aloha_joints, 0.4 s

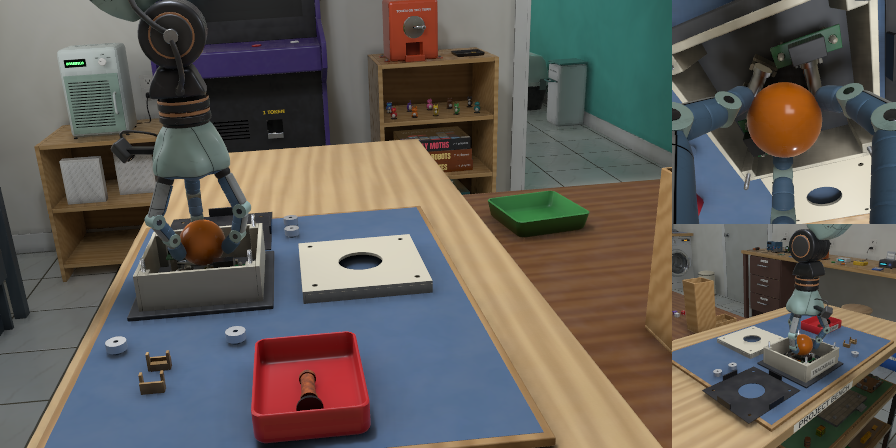R joints -4 23 107 -1 41 -38, 455 32 72, 0 0 -100, 75 67 0, 52, tips 0 -34 146, 30 17 146, -30 16 146. Torso joints 256. Base. Camera 583 -799 388, 4 94 -35, 100 -7 -6
[-0.065, 0.401, 1.869, -0.009, 0.717, -0.658, 0.37, 0.000, -0.034, 0.146, 0.030, 0.017, 0.146, -0.030, 0.016, 0.146, 0.256, 0.000, 0.000, 0.000]

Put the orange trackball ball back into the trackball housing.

[-0.065, 0.433, 1.877, -0.010, 0.675, -0.658, 0.27, 0.000, -0.025, 0.144, 0.019, 0.011, 0.143, -0.020, 0.011, 0.143, 0.256, 0.000, 0.000, 0.000]
